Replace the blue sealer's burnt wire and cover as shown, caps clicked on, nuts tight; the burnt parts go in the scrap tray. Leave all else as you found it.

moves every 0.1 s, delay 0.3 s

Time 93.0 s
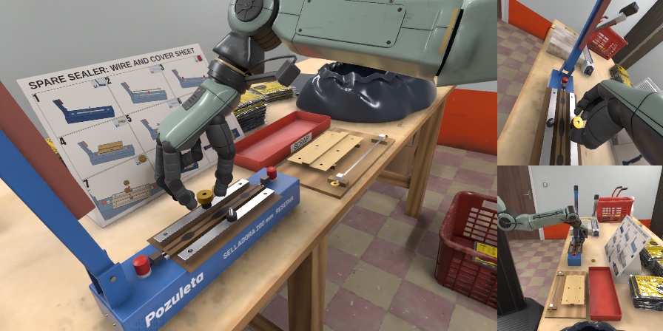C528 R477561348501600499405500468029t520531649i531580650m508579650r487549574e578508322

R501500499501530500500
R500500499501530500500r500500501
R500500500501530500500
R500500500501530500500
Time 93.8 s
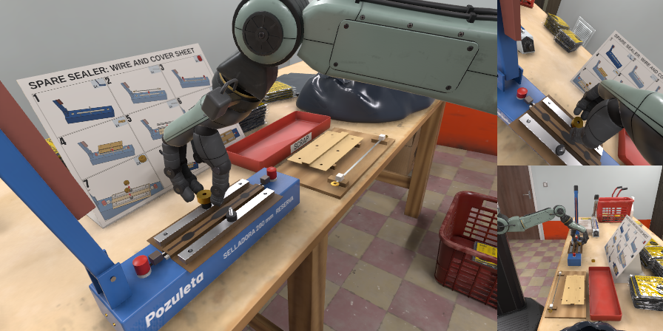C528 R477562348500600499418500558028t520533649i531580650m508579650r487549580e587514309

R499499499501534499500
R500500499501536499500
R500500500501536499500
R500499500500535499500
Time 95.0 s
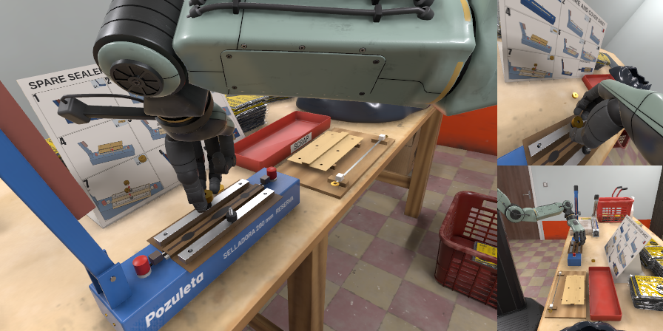C528 R477562348500600500511500599028t520533649i531580650m508579650r487549580e564503306

R500500500500498500500t500505500i500494500
R501500500500497500500t499500500i500494500m500495500
R501500501500497500500t500499500i500494500m501500500
R500500500500498500500t500505499i500498499m500499499
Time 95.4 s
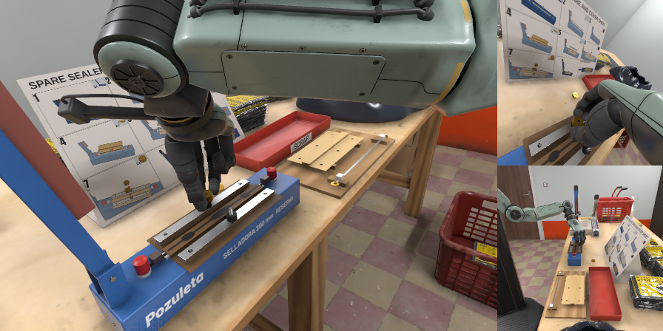C528 R477562348500600500510500600021t520536649i531576650m508576650r487549580e564503306

R500500500500491500500t501512497i499497498m500497498r500500497
R501500500500478500500t501517496i499495498m499494498r500500496
R501500500500470500500t501515496i499494498
R501500501500466501500t501516496i499493498m499494498r500500497
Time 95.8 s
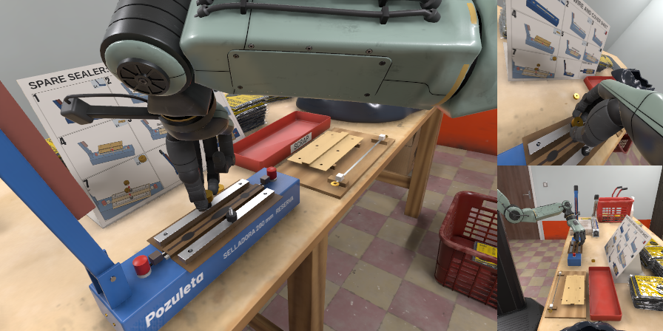C528 R477562348500600500505500600019t520536649i531573650m508575650r487549580e565504306

R501500501500465501500r500500497
R501500501500467501500t500515495r500500497
R500500501500468501500r500501497
R500500502500469501500r500501497
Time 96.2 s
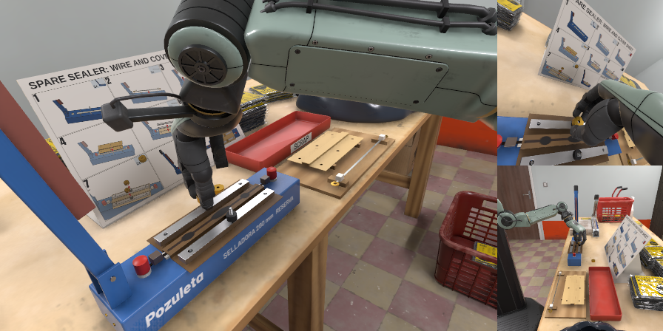C528 R477562348500600500460500591017t520538649i531573650m508574650r487549575e576510306

R500500502499470501500
R500500502499470500500r500501497
R500500502500470500500
R500500502500471501500
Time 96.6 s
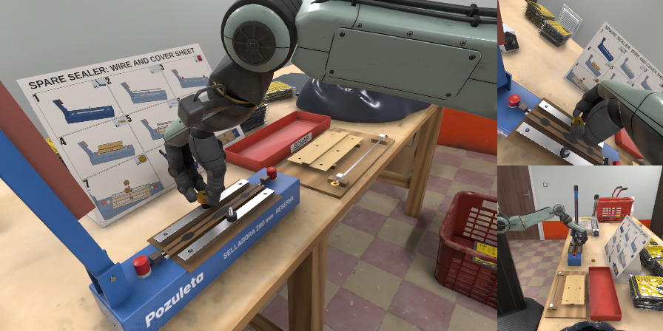C528 R478562348500600500422500562017t521538648i531573650m507573649r487550571e585514308

R499500501499471501500t499515496r500501498
R499500501499471500500
R499500502500470500500
R499500502500469500500
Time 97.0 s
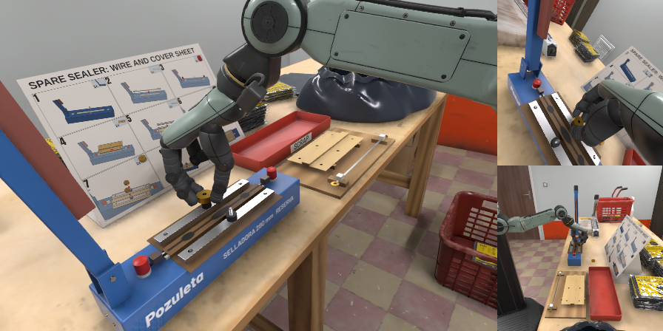C528 R478562348500600500402500522017t520538648i531573650m507573649r487550568e587514311

R499500502499467500500
R499500502499465500500
R498500501499464500500
R498500501499464500500
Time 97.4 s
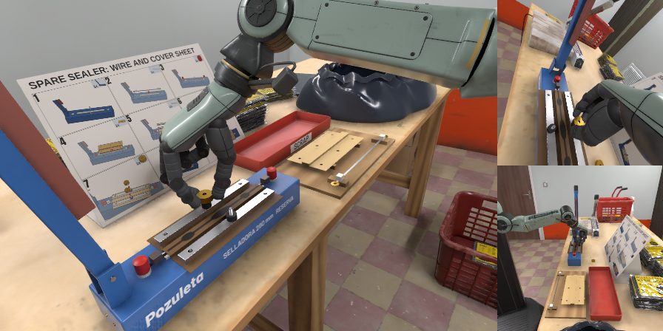C528 R478562348500600501403500476017t520537649i531573650m507573649r487551567e582511318

R498500501499463500500
R498500501500465500500
R498500501500469500500
R498499500500475499500
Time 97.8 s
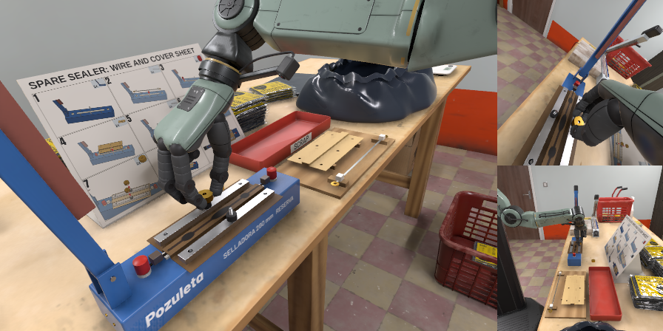C528 R478562348500600500429500429017t520537649i531573650m507573649r487551567e571503328

R498499500499487499500
hold
hold
Rt498513496m501496498
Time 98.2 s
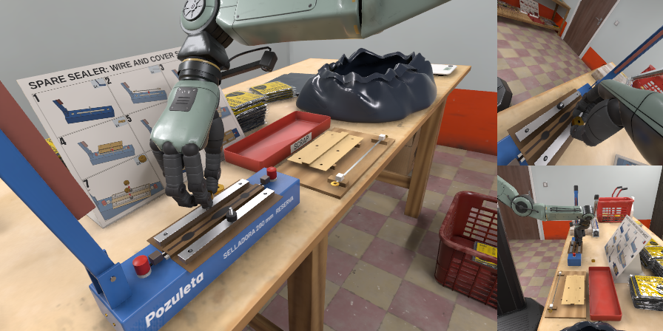C528 R478562349500600500464500407017t520537649i531573650m507573649r487551567e557490335

R498500500501503500500t499505498i499497499m500498499
R498500500501513500500t500499500i500501500m499500500
R499500500500523500500m499500500
R500500500500530500500i500501500m500501500
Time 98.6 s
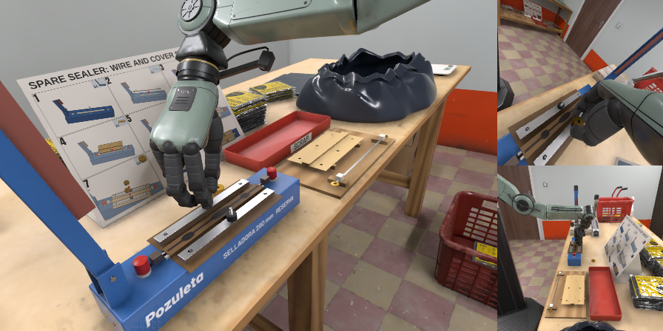C528 R478562349500600499465500407017t520537649i531573650m508574649r487551567e556488336

R500500500500535500500t500499500i500501500m500502500
R500500499500537501500t500498500i500503500m500503500
R500500499500536501500t500496500i500504500m500504500
R501500499500536500500
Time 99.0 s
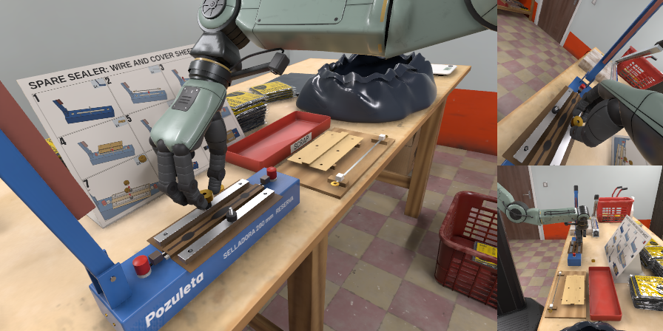C528 R477562349501600500433501425020t520536649i531575650m507574649r487551567e565497331

R500500499500535500500t500499500i500503500r500499503
R500500500500533501500m501501500r500498507
R500500500501532501500r500498509
R500500500501531500500i499500500r500498508
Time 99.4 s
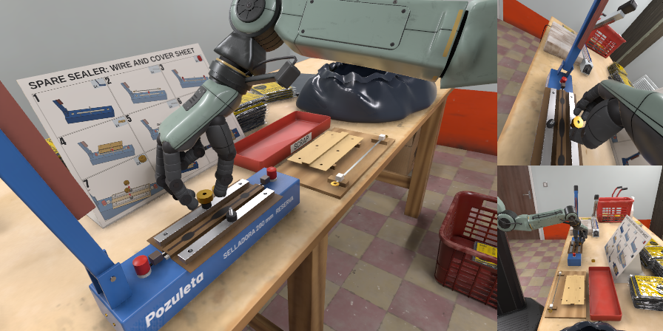C528 R477562348501600499404501472028t520532649i531579650m507578649r487551567e578508322

R500500499500530500500r500499505
R500500499500529500500t499500500r500500503
R500500499501529500500
R500500499501530500500r500500501
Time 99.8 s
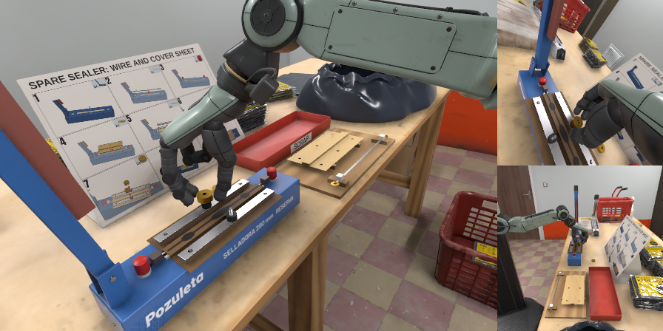C528 R477562349500600499402500519028t520532649i531580650m508579649r487548577e586513314

R500500500501530500500
R500500500501530500500
R500500499500531499500
R499500499500532499500
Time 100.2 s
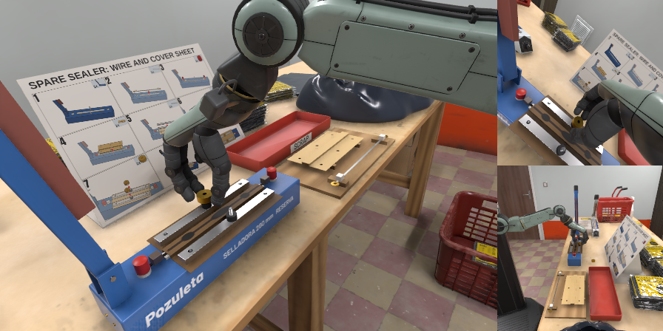C528 R478562348499600499420500560028t519532649i530580650m508579649r487548579e587514309

R499499500501534499500
R499500500501536499500
R499500499500536499500
R500499500500534499500
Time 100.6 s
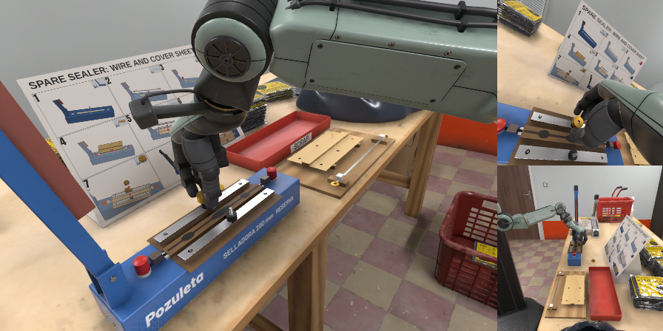C528 R477562348499600499456500590028t519532649i530580650m508579649r487548579e581512306

R500499500500524499500
R500499500500510499500
hold
hold
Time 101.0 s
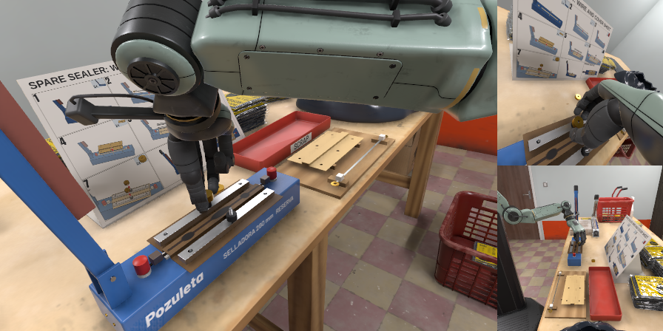C528 R477562348499600500506500600028t519532649i530580650m508579649r487548579e567505305

R500500500500499500500t500501500i500499500
R500500500500498500500t500505500i500495500m500497501
R500500500500498500500t500506500i500494500m500496501
R500500500500498500500t500505500i500494500m500495500
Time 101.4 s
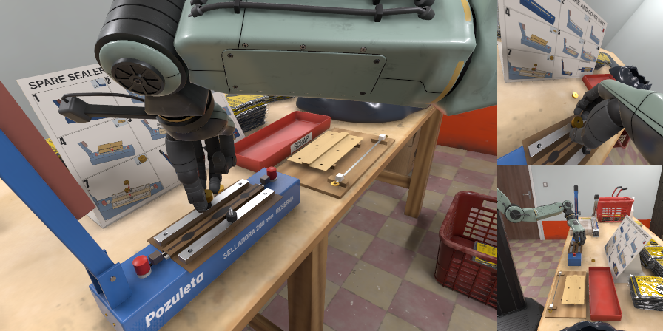C528 R477562348500600500511500599028t519532649i530580650m508579649r487548579e564503306

R501500500500498500500t500501500i500494500m500494500
R501500500500495500500i500499500m500497500
R501500500500484500500t500507498i500497499m500498499
R500500499500473500500t501514496i499495497m500496497r500500497
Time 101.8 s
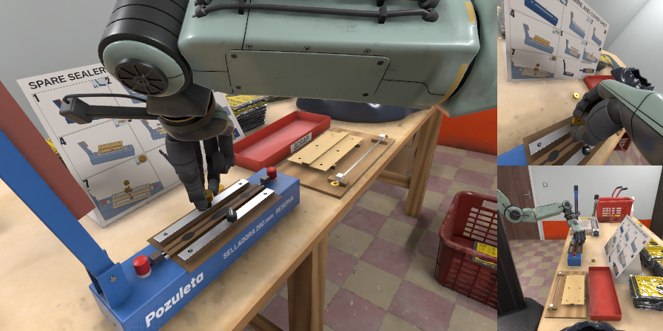C528 R477562348500600500508500600019t519536649i531574650m508575650r487548579e565504306

R500500500500468500500t501517495i499492497m500494497r500500496
R501499500500466500500
R500499501500466501500r500500497
R500499501500467501500m499493497r500500497
